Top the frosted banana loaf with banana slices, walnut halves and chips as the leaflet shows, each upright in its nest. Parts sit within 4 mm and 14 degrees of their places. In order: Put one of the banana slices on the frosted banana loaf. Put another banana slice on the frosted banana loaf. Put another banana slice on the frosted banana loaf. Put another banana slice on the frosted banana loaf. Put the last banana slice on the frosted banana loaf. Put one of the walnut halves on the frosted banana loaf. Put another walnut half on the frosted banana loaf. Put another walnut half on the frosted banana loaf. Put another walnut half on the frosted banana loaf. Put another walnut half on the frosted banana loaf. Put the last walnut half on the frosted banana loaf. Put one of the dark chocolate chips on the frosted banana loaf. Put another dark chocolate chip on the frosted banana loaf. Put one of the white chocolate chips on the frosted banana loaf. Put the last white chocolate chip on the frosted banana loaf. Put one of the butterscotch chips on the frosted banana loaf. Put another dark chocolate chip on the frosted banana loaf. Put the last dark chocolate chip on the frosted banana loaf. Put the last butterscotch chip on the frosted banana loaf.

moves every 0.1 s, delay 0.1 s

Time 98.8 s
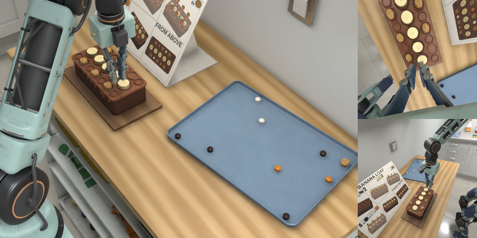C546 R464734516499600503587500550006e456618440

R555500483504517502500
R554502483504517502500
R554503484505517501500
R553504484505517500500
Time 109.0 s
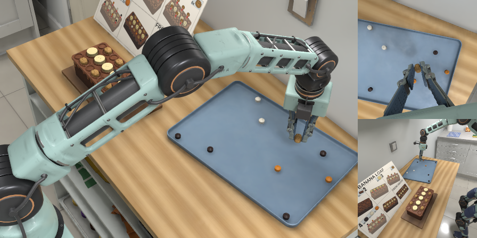C546 R572746476506598516596499471019e499645424

R452489524500488501500
R453490525500487501500
R453491524500487501500
R452491525500487501500
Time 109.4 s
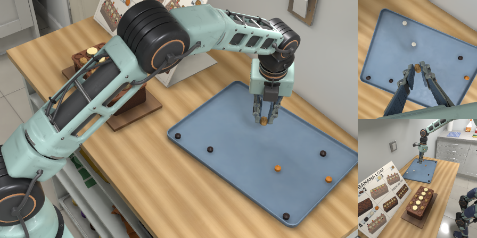C546 R552742487502598518599499490019e490634425

R453491524499487501500
R453492524499487501500
R453492524500487501500
R452492525500486500500
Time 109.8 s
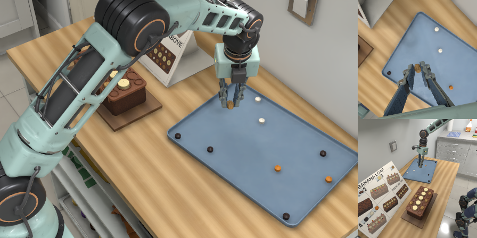C546 R531738498499599517600500509019e482627428

R452493525500487500500
R452494525500487501500
R452494524500487501500
R453494524500488501500
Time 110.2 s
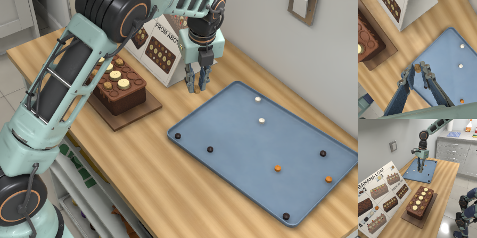C546 R510735509495599517596500529019e475623431

R451495525500488501500
R452498526500488500500
R452500525500489500500
R455502523500490501500
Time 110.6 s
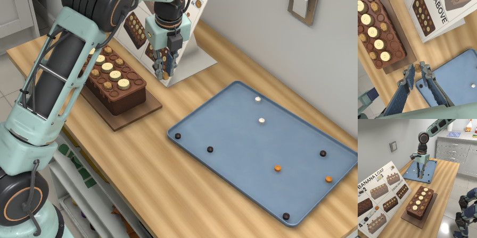C546 R489734520492599515589500546019e468622436

R458503522500491501500
R466505518500493500500
R474505514501494500500
R484505508
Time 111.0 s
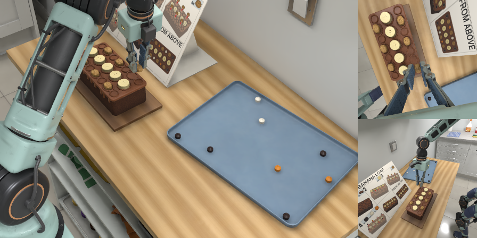C546 R472735529490599514582500557019e464624443

R492506504500498501500
R496504502500499500500
hold
hold
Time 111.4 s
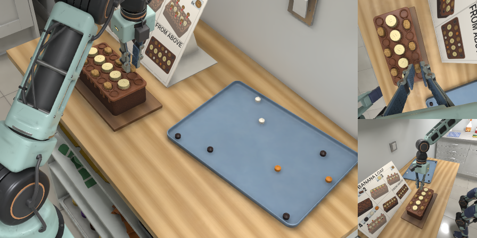C546 R469737531490599514581500559019e463625446

hold
R501503500
R500506500
R500509500
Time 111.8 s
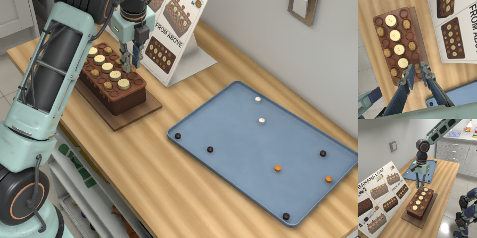C546 R469738531490598514581500559019e463625445

R500509500
R500508500
R500506500
R500505500500501500500
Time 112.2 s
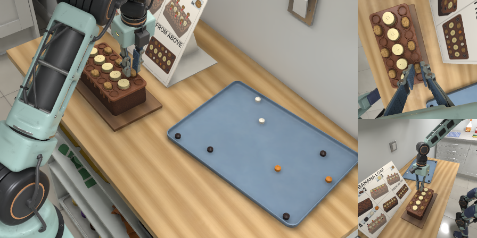C546 R469741531490598514581500559019e464627447

R500503500
hold
R500501500500500500505
hold
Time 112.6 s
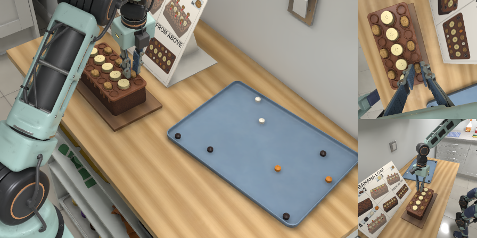C546 R469742531490598514581500558019e464627447

hold
hold
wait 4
R500496500
R500491500
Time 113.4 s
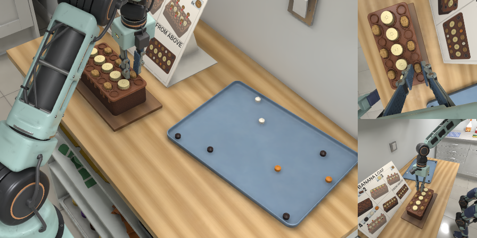C546 R469743531490598514581500558024e464627447

R501484499500501500500
R503479497500503500503
R508482491499508499500
R512488485498513499500
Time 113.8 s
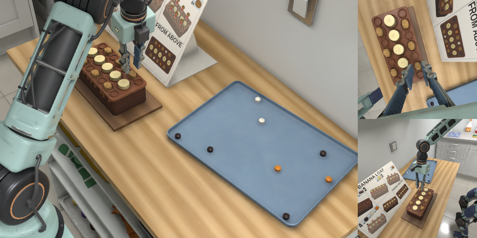C546 R470736530490598514583500556026e463624445

R515493481498516499500
R517496480498518499500
R517498480498518500500
R516499481498518500500
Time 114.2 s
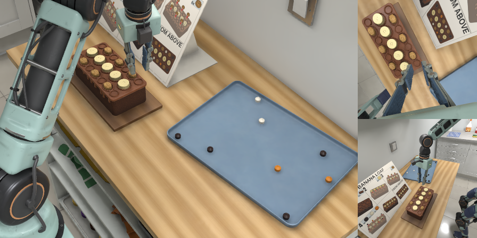C546 R476733523495599513593500536027e460619440

R516500481498518499500
R515501482497518499500
R515503482497518500500
R515506483498518500500
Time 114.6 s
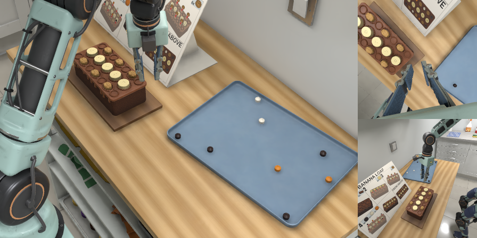C546 R482732514499599511600500510027e458616436

R514509484498518500500
R513511485497518500500
R513512486497518500500
R513513485498518500500
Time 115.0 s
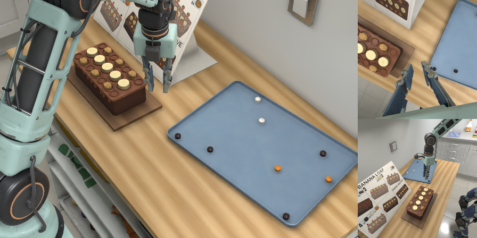C546 R489736507501600508598500482027e457616436

R513513485498517501500
R513513485498518501500
R514514485498518501500
R513515484498518501500
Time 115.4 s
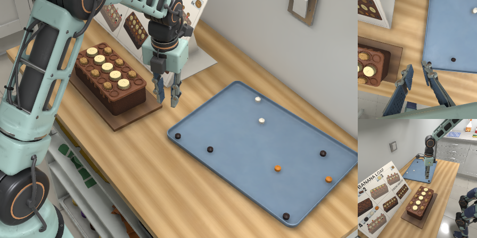C546 R494742501502600504590500456027e459617437

R513515485498517501500
R512515486498515501500
R509515490499512500500
R506514493499510500500
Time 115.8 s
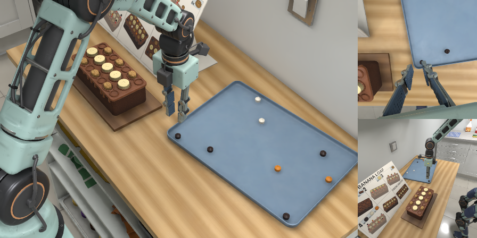C546 R500748494500600501576500435027e461620439

R503511497499507501500
R502507499500504500500
R501503499
R499500500500500500500
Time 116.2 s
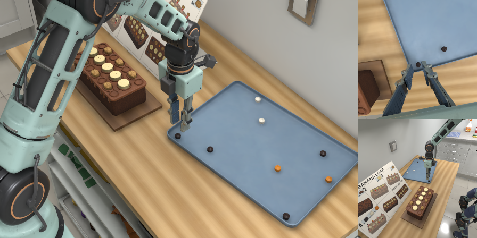C546 R502753492500600500568500426027e463622441

hold
R500500500
hold
hold
R500504500500500500496
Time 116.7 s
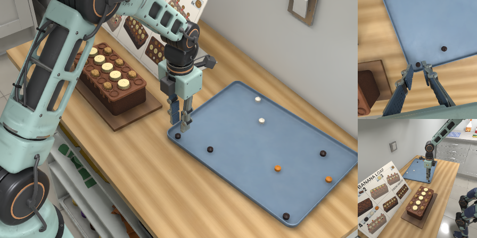C546 R502753492500600500568500426027e463622441

R500509500
R500513500
R500514500
R500513500
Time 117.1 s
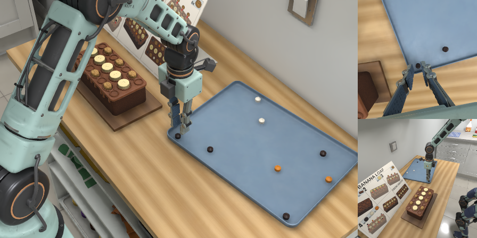C546 R502757492500600500568500426023e464624443

R500511500
R500508500
R500505500
hold
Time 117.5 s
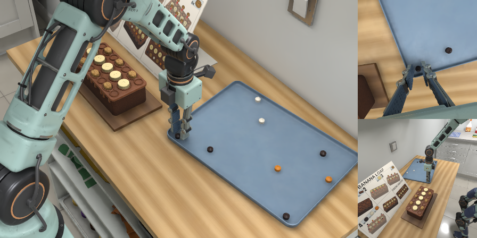C546 R502761492500600500568500426023e466626445

R500501500
R500501500500500500490
hold
hold
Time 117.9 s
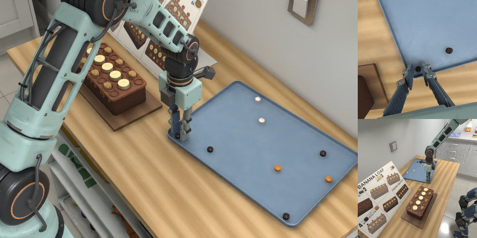C546 R502762492500600500568500426020e466627445

hold
hold
R500500500500500500497
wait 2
R500496500
R500491500
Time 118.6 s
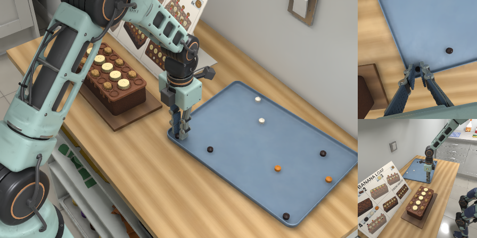C546 R502762492500600500568500426015e466627445

R499483500
R497475503500499500500
R491469512500496500500
R484467521500494500500
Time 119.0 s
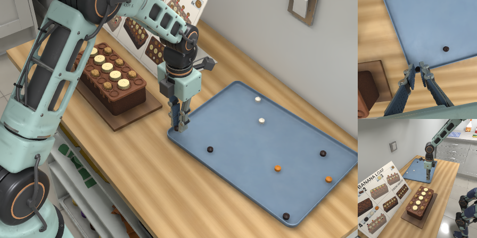C546 R501753493500600500569500427015e463623442

R478467529500493500500
R474468532499492500500
R473469535500491500500
R472471537500491500500
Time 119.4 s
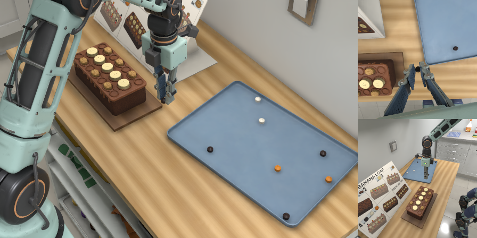C546 R491739506500600500577500436015e457619442

R471481538500491500500
R468492541500491501500
R466498543500490501500
R467500542500490500500
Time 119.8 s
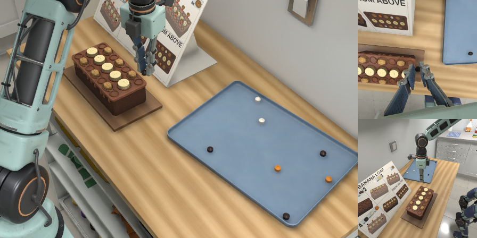C546 R478732523500600500585500447015e452622448

R466501542500490500500
R467502543501491500500
R468504543501491500500
R467504543501491500500
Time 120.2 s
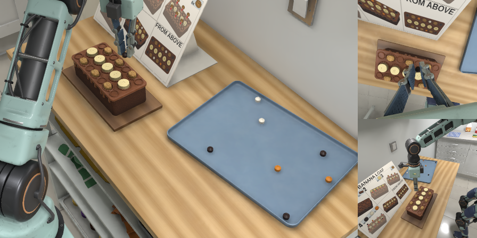C546 R464732542500600499592500460015e448631460

R468505540501492500500
R471505536501493500500
R477505530501494500500
R482507524501496500500
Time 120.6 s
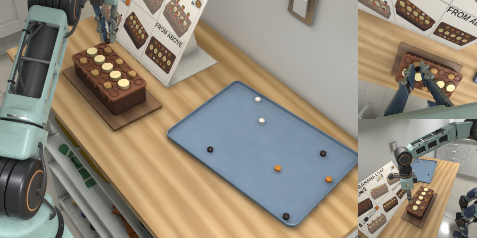C546 R450734559500600499596500471015e442647472

R489508515501497500500
R494507508
hold
R499501501
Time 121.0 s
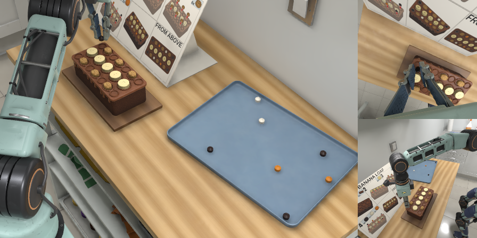C546 R446737565500600500597500475015e438658478

hold
hold
R500503500
R500506500
R500509501
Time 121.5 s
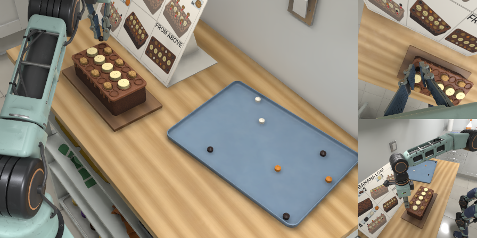C546 R446738565500600500597500475015e438658478

R500510501
R500509500
R500507500
R501505500
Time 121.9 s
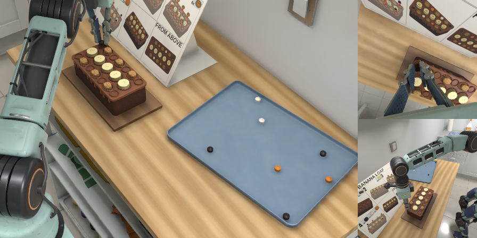C546 R446742565500600500597500475015e439659478

R500503500
R500502500
R500501500500500500504
hold
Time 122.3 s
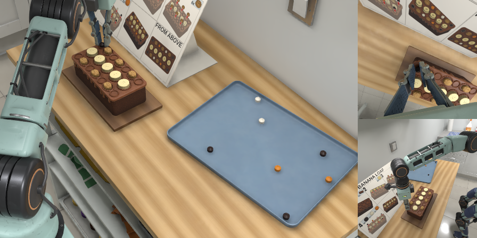C546 R446743565500600500597500475015e439660478

hold
hold
hold
hold
